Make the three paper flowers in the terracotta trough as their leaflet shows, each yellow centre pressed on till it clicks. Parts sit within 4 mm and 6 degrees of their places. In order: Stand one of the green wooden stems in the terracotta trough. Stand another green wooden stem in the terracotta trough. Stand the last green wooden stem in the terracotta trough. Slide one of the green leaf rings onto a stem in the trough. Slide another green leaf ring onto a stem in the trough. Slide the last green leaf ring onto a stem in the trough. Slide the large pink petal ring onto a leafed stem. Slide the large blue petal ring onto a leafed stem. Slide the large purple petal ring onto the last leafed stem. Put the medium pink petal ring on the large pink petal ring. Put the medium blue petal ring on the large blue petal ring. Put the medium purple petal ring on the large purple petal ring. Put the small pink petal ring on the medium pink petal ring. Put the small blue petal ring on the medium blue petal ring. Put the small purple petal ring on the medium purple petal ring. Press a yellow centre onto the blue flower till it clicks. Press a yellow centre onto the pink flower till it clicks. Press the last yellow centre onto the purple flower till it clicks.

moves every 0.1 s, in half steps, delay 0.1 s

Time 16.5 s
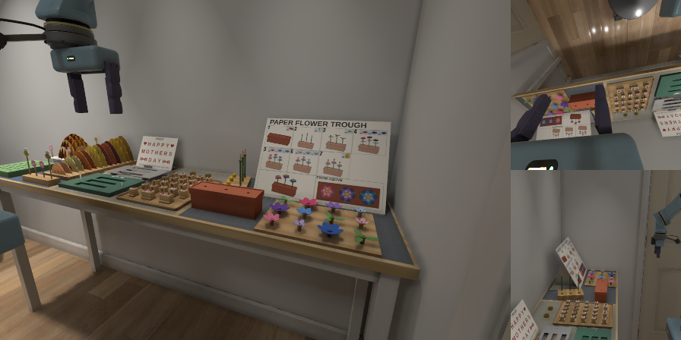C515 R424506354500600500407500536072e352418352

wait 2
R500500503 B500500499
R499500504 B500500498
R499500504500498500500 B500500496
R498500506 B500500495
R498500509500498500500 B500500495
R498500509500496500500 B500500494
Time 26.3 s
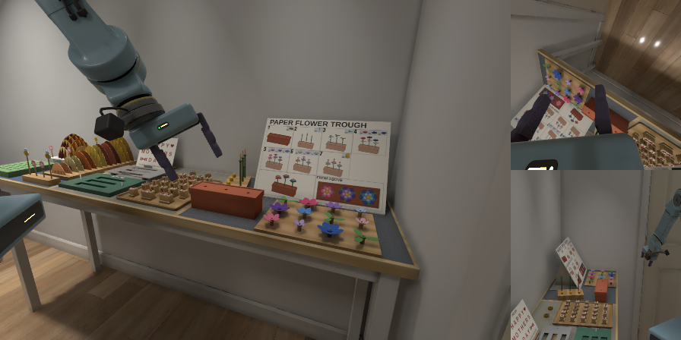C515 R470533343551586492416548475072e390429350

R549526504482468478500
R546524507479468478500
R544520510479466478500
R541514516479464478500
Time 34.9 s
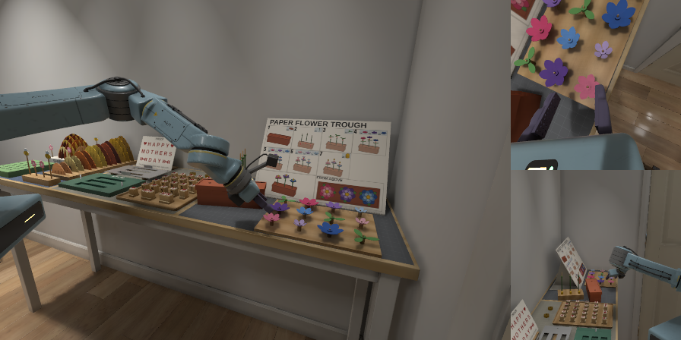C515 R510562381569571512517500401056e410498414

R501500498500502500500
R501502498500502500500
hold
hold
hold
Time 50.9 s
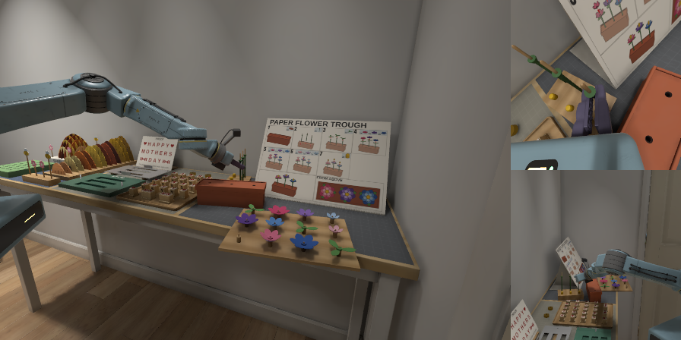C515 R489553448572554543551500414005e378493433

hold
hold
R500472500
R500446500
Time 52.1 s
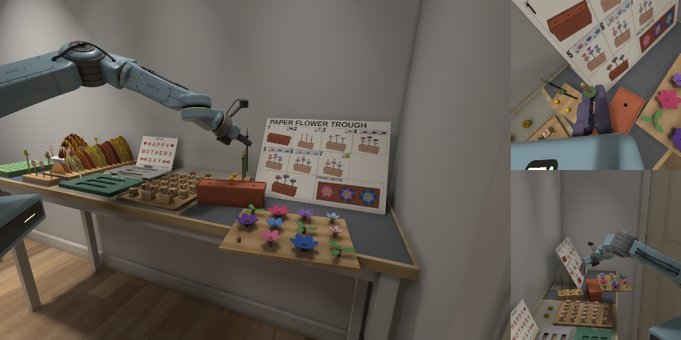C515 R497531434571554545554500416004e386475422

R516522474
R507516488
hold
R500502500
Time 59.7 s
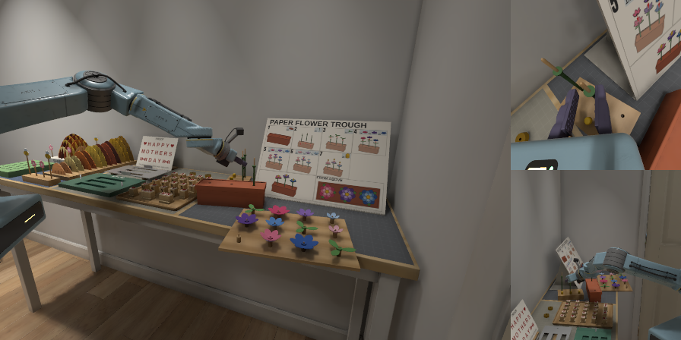C515 R491553461570554546555500416026e381492431

hold
hold
R500500500500500500474
hold
hold
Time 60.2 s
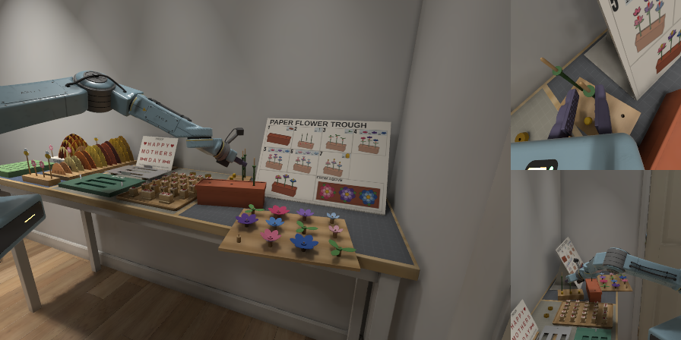C515 R491553461570554546555500416022e381492431

hold
hold
hold
hold
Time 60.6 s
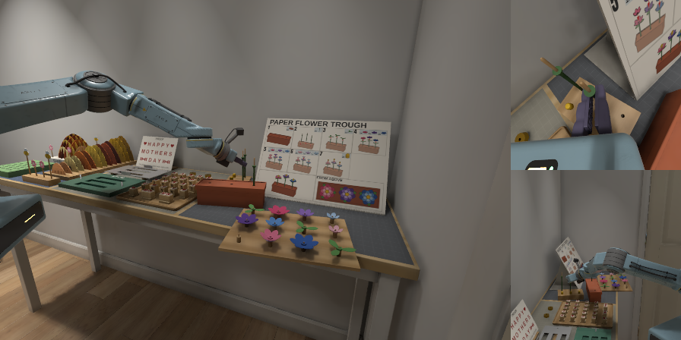C515 R491553461570554546555500416005e381492431

hold
hold
hold
R500472500
R500446497
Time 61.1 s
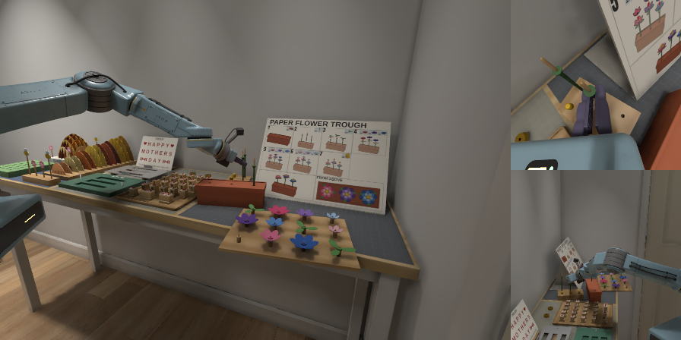C515 R491553461570554546555500416005e381491431

R496436486
R492444472500498500500
R484442453500496500500
R477442434500496500500e481440482
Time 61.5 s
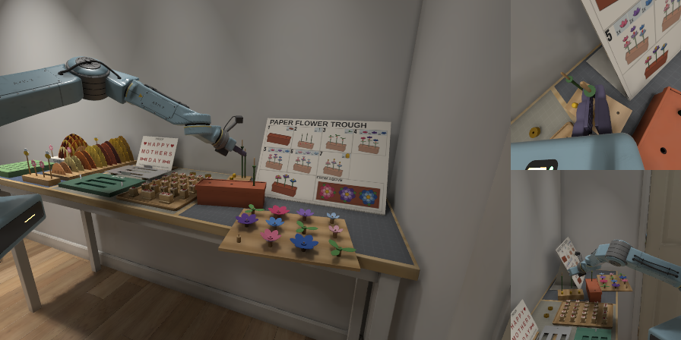C515 R489540456570554547556500417005e379479428

R474460419499494502500e484448482
R470482413499494502500
R477502427
R480510445500498500500
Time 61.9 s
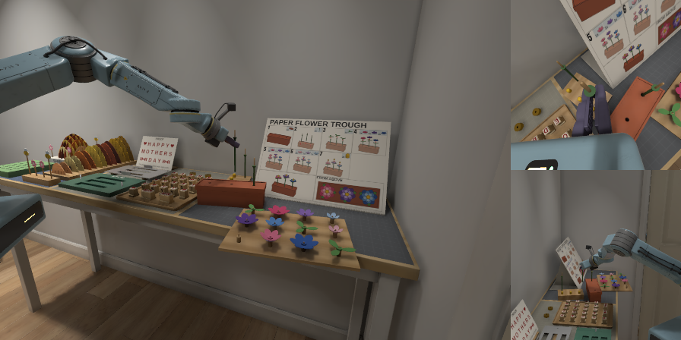C515 R483533439568554550559500419005e376470424

R491510467
R497506485
R498502496
hold
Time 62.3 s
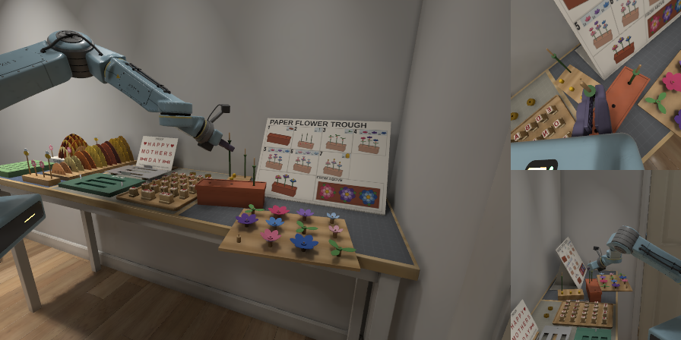C515 R481534433567554550559500420005e377469423

R500500500
hold
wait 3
R507502479
R512506463
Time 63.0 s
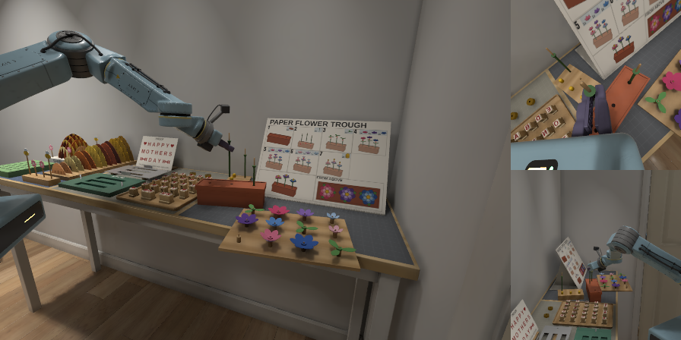C515 R481535432568554550559500419005e378469423

R512512466
R508516481
R504520493
R501518496
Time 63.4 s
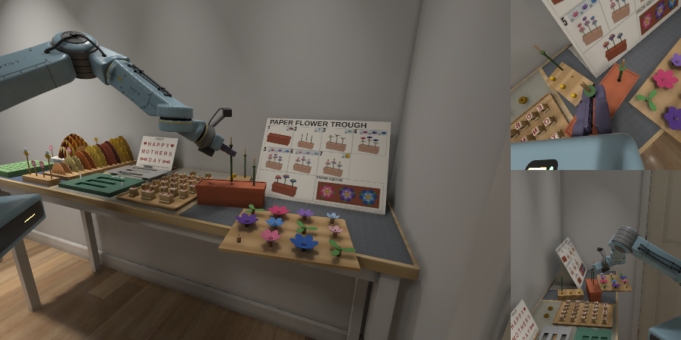C515 R483538426567554550559500420005e382470422

R500512500
hold
hold
hold
R498516499497500500500
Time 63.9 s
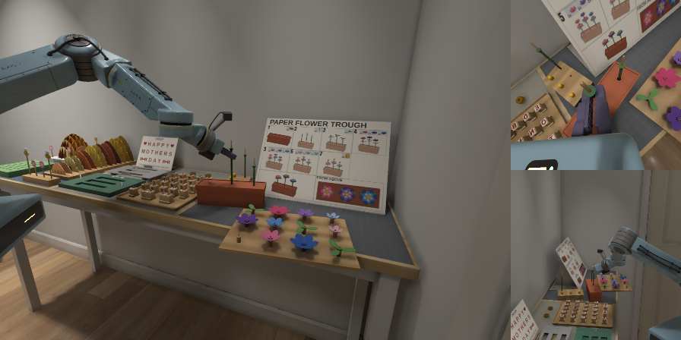C515 R483539427568554550559501420005e382471422

R498530499
R500532497497500500500
R500518497
R500510497
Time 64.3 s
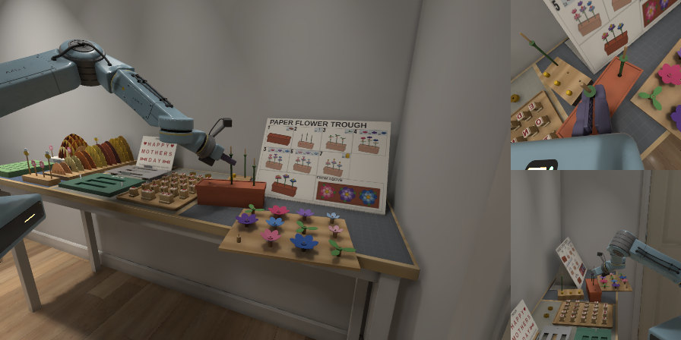C515 R483544427567554550560500420004e383475423

hold
hold
hold
R501500498497500500520
hold
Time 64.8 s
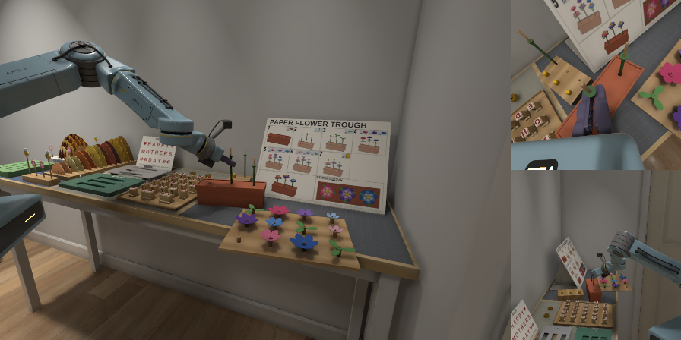C515 R483545426567555550560500420006e384475423

hold
R500500500500500500500
hold
R500500500
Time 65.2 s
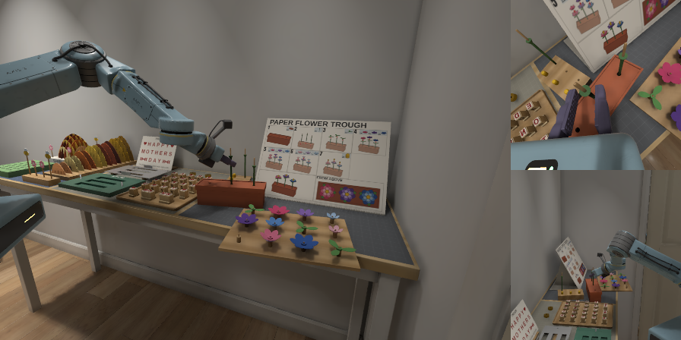C515 R483545426567555550560500420026e384475423

R495496493
R488492480500498500500
R467488468500496500500
R440488463500494500500
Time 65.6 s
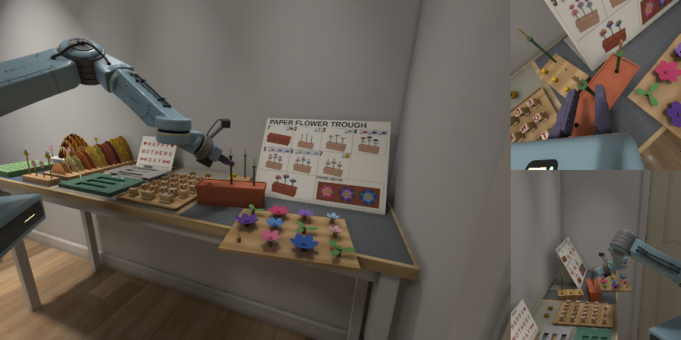C515 R480544422566555551561500421026e383472422

R431494490500492500500
R454506534500490500500e463498516
R489516574500490500500
R522518593500492500500
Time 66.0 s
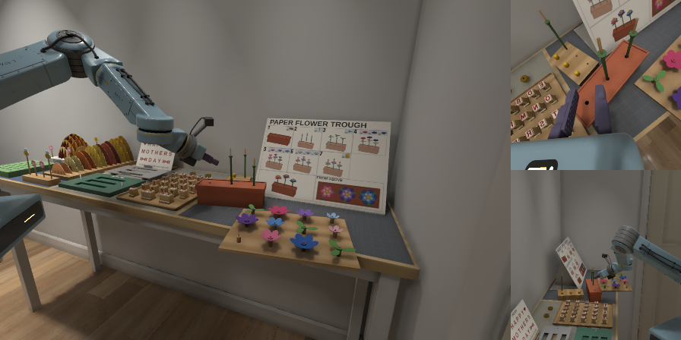C515 R470544428563555555566500425026e376471425

R541516598500492500500
R545516599500492500500
R545514599501494498500
R545514597501494498500
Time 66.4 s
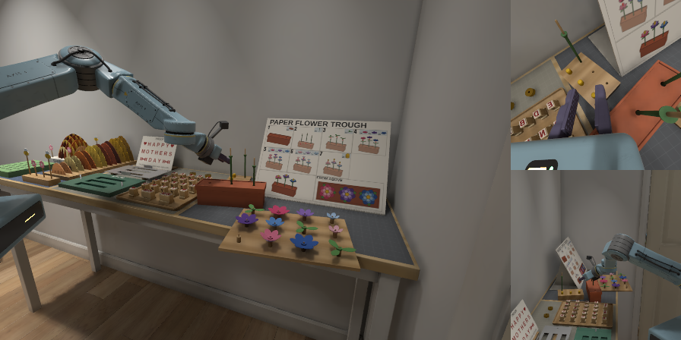C515 R480548449560555558570500429026e379480428

R543514587500494500500
R535512570500494500500
R522506549
R512502526
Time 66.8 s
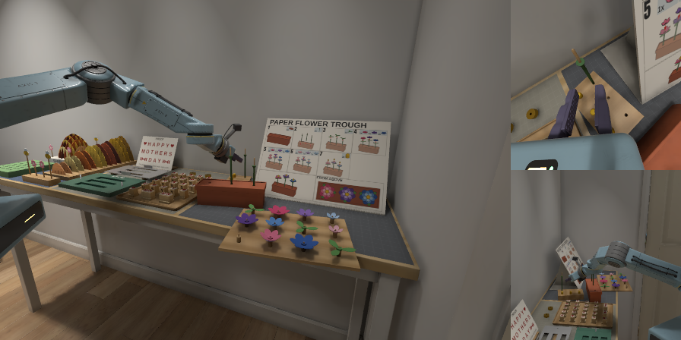C515 R487550465558555560573499431026e385487428

R505502509500498500500
hold
hold
hold
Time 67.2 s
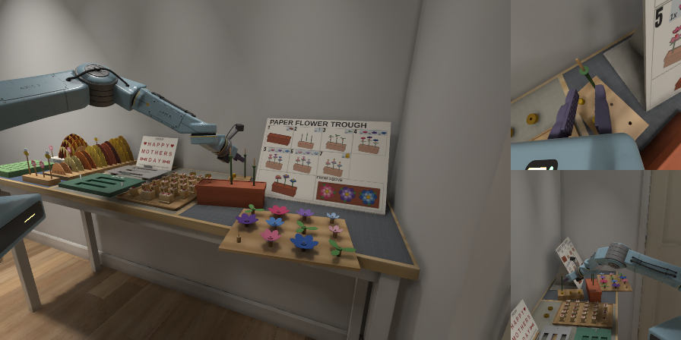C515 R488551466557555561573499432026e386488428

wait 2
R510506513503500500500e506518502
R519512524
R521514528
R514508524
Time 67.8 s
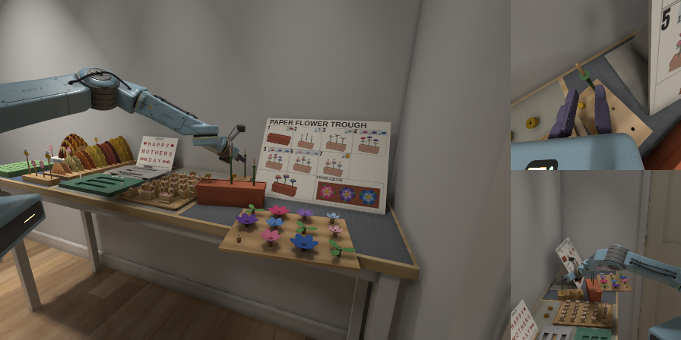C515 R491552469557554561573500432026e388493428

R506504521
R502502517
R501500508501500498500
hold
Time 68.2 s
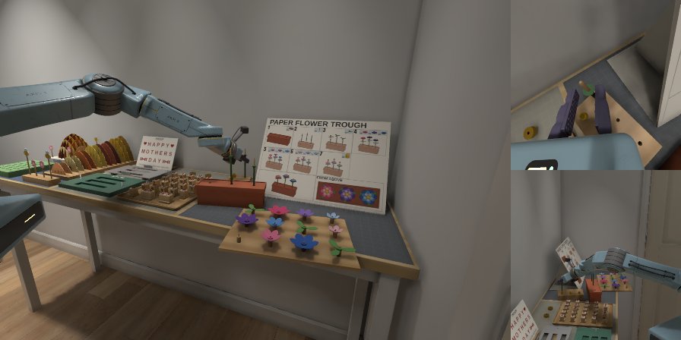C515 R492553474557554562573500432026e389495428

R500500500
hold
R500500500500500500474
hold
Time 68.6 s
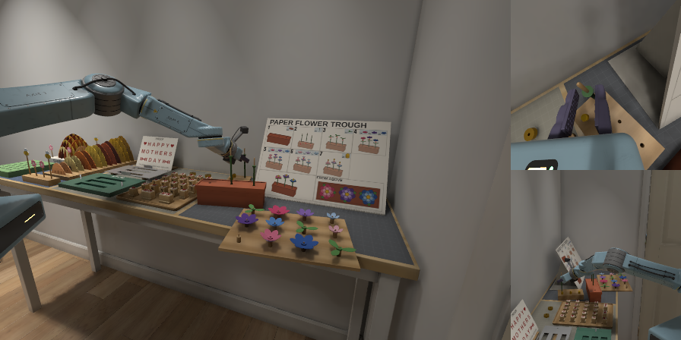C515 R492553474558553562573500432026e389495428

hold
hold
hold
hold
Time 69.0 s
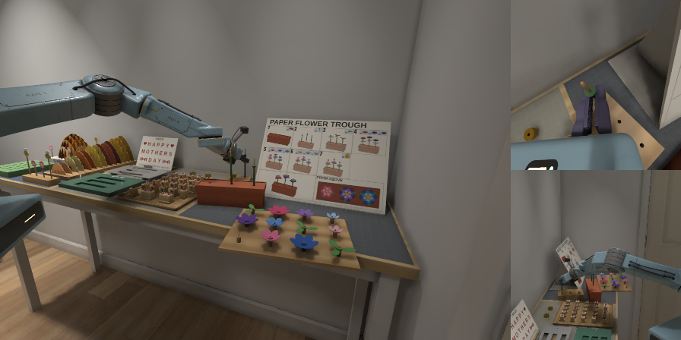C515 R492553474558553562573500432005e389495428

hold
hold
R500472500
R497446497
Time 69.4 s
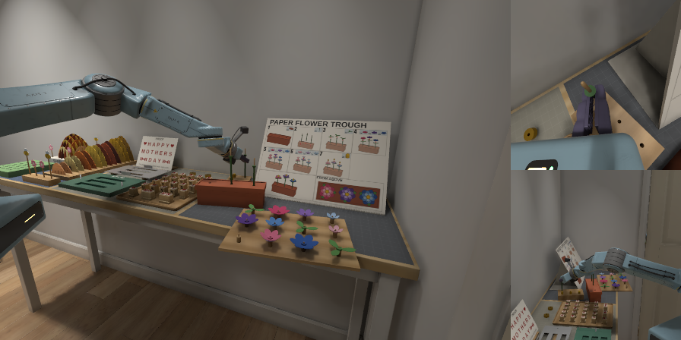C515 R492551474558554562573500432004e389493428

R486440483500498500500
R471454469499496502500
R452456448499496502500
R439456432500494500500
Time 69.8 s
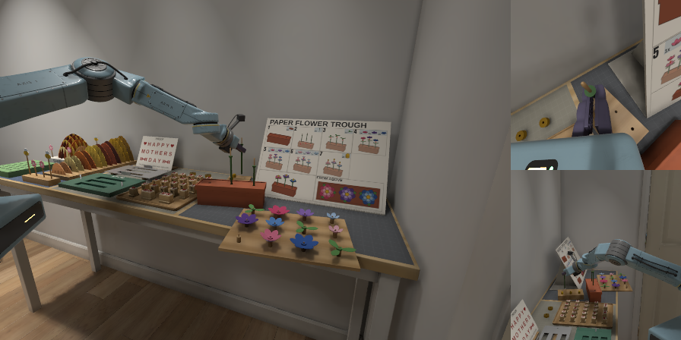C515 R486540467556554563575500433004e383481426

R434460423500494500500e451428488
R435468418499494502500e456434484
R434480417499494502500
R438492415499494502500
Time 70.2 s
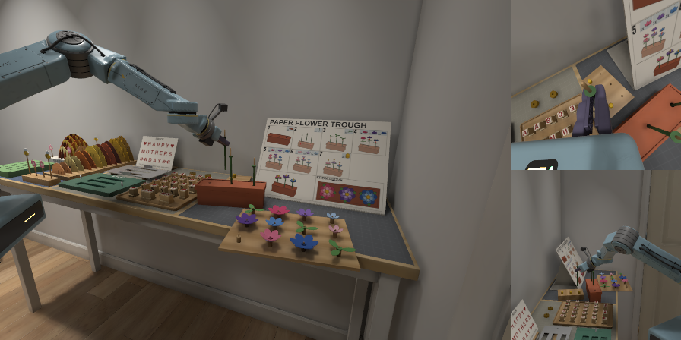C515 R471533449553554566578501437004e374466423

R447504423500494500500
R460510439500496500500
R475512461
R488508480
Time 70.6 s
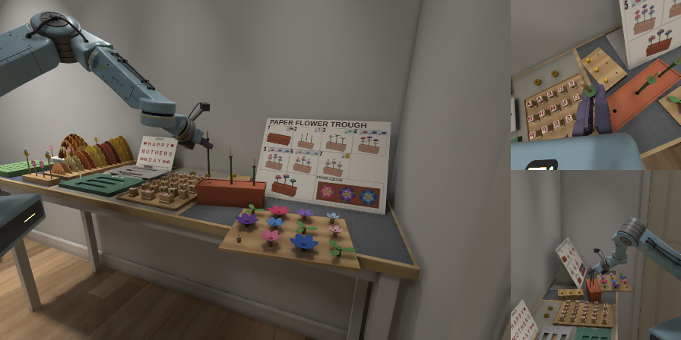C515 R462534436551554567579501439004e372459419

hold
hold
R500500500
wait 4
R511502483
R521504468500498500500
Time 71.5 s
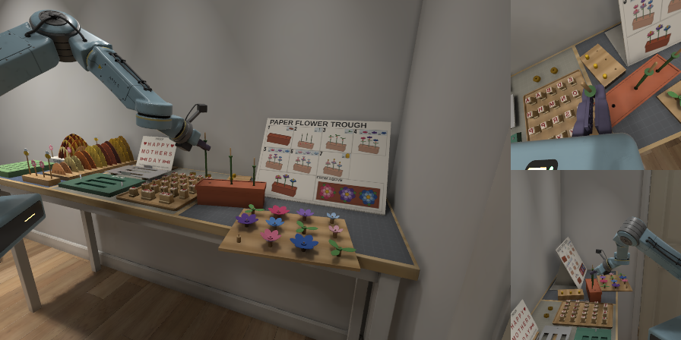C515 R461534435551554567579501439004e373459419

R520510470
R512516482
R506520492
R503520497
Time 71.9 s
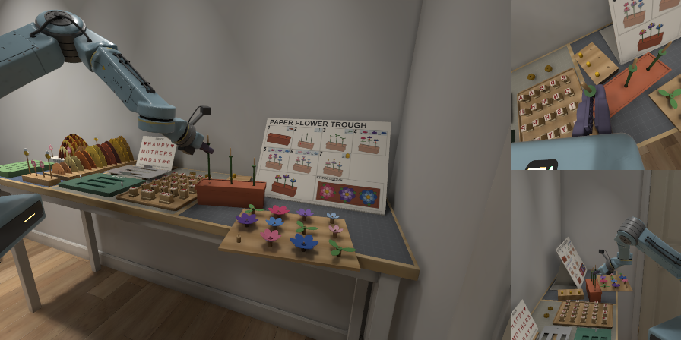C515 R465537430550554567580501440004e379461417

R500512500
hold
hold
R498522499
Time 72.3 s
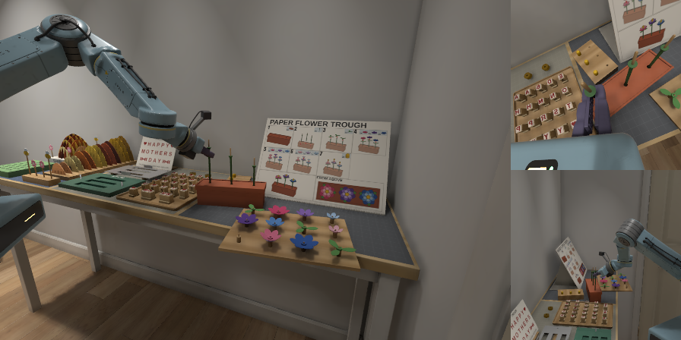C515 R465539430550554568580501440004e380462418

R498542499498502499500e509532518
R501550498e509540520
R500546500500502500500
R500536497499502502500
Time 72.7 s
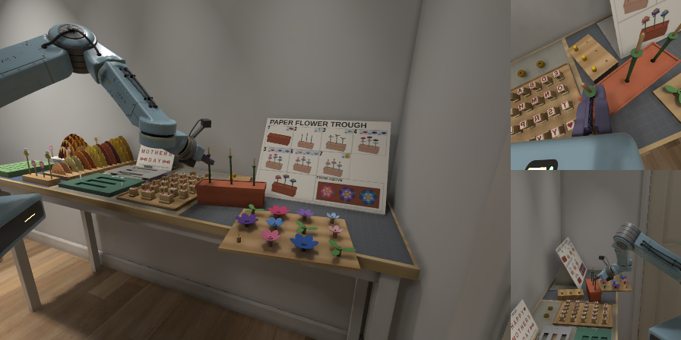C515 R465547430551554567579500439005e382469421

R500524497
R501512498
R501504498
hold
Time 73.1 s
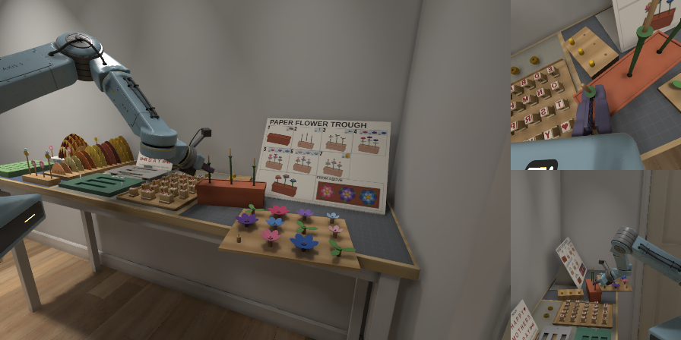C515 R465551430551554567579501439005e383471421

hold
R501500498498500499520
hold
hold
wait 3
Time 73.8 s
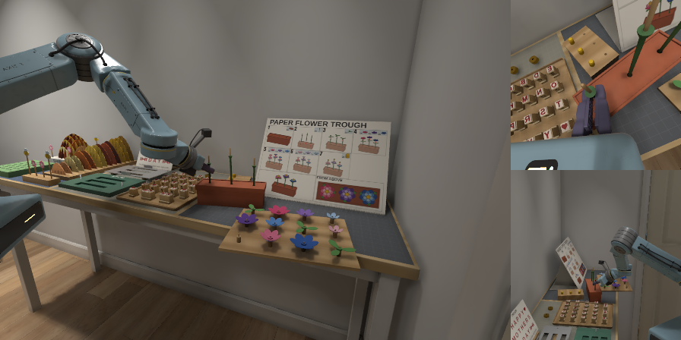C515 R465552429551555566579500439012e383471422

hold
hold
R496498492
R495494478497502503500
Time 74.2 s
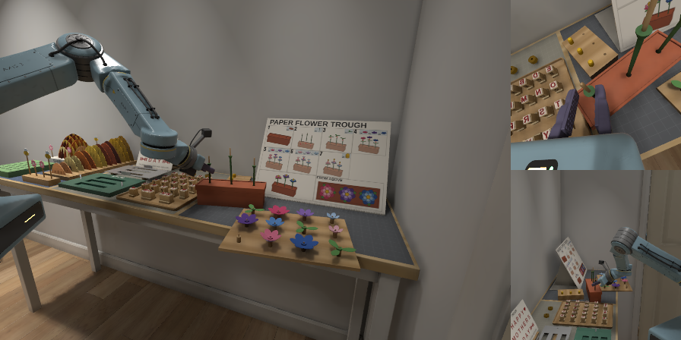C515 R465551429551555566579500439026e383471421

R500490456492504506500
R507490435487504510500
R522496423484504513500
R546506416482506516500e547506477
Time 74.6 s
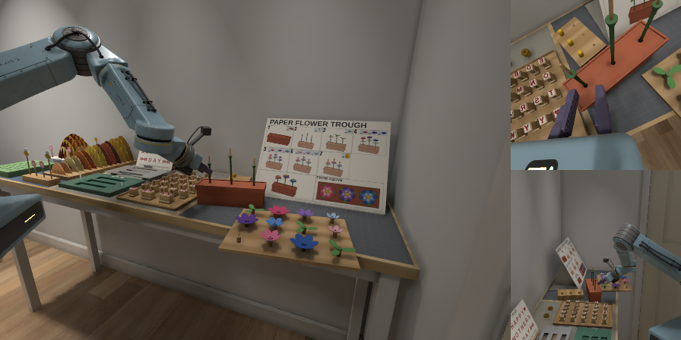C515 R466550416549563560577500436026e386467417

R565520424479506516500e559524479
R576532436480504515500e566542479
R580540450484504513500
R583546459484506513500
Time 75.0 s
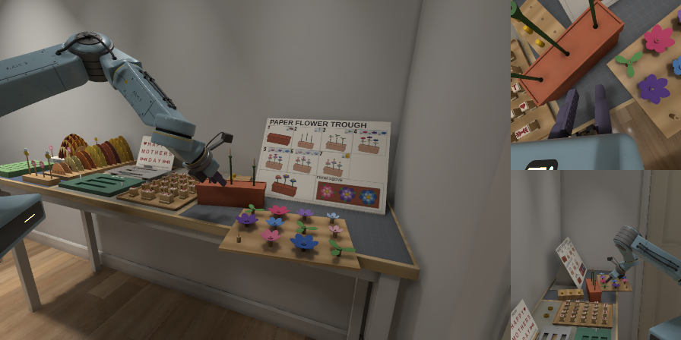C515 R482556402543576548575500434026e400475412

R574542467487506510500
R559534476490504510500
R540524483492502506500
R522512492
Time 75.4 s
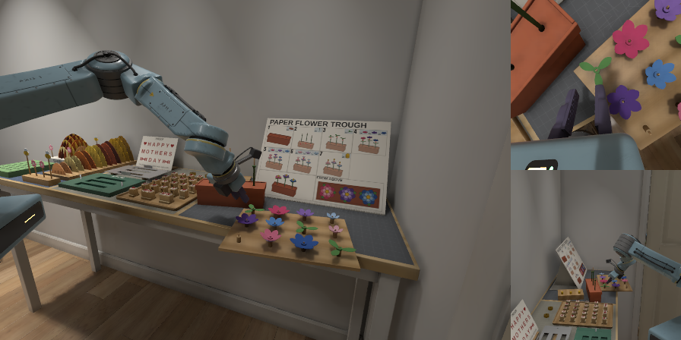C515 R495564396538583540573500431026e411485408

R510504498
R503500500500500500500
hold
hold
hold
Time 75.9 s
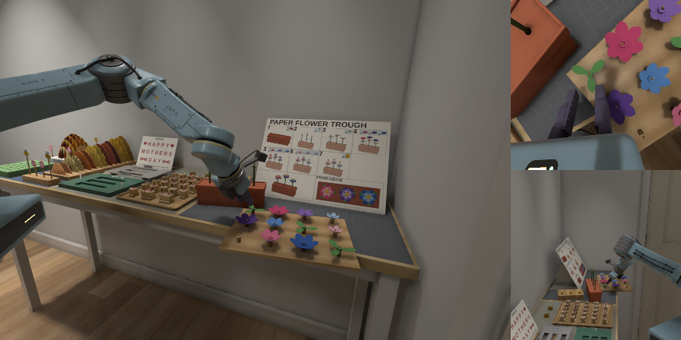C515 R496564395538584540573499431026e412486407

hold
R505514507
R511528512
R510538510
R505532507502500501500
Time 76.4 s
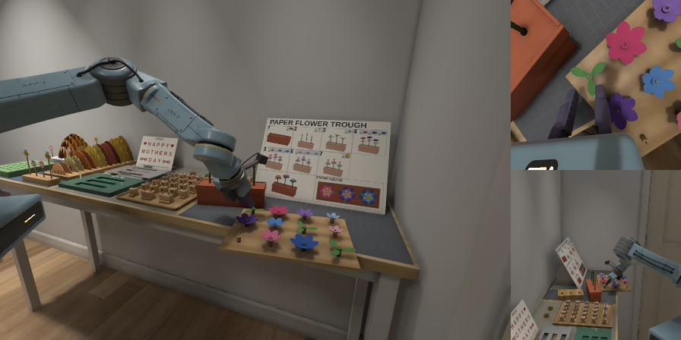C515 R498568397538584540573499431026e413490407

R499522504
R496510505
hold
hold
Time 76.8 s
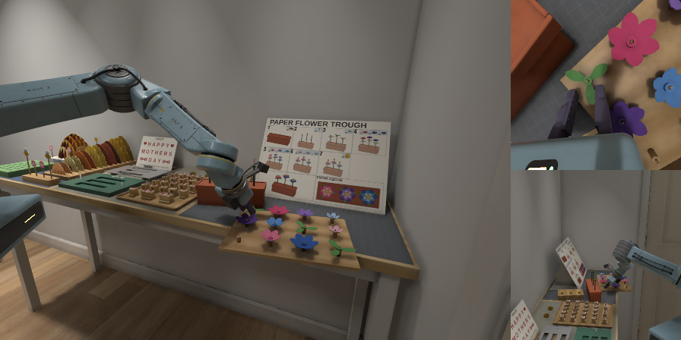C515 R497572398538584540573500431026e414491408

hold
R500500500500500500487
hold
hold
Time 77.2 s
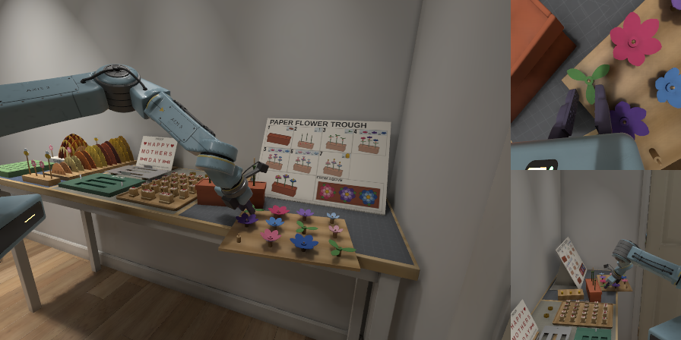C515 R497572398538584540573500431019e414491408

hold
R500500500500500500497
hold
hold
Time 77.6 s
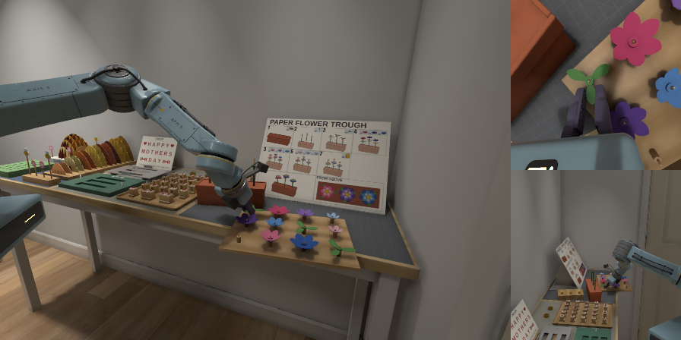C515 R497572398538584540573500431014e414491408

R500488500500500500496e495500506
R500474500500500500508e493492505
R499462502500492500500e497476495
R499452504500480500500
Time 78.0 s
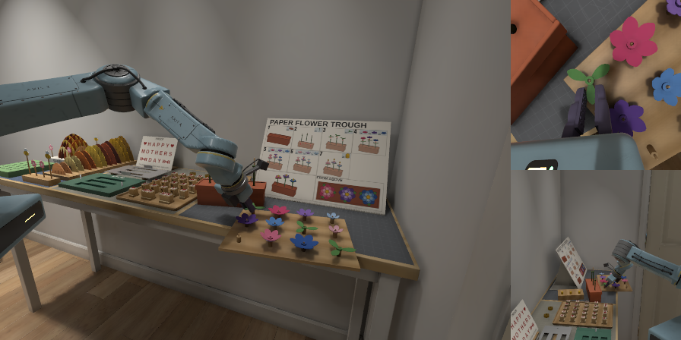C515 R497568398537584540573500432014e413489408

R501438506500472500500
R501426506500468500500
R499420507500464500500
R501422508500464500500
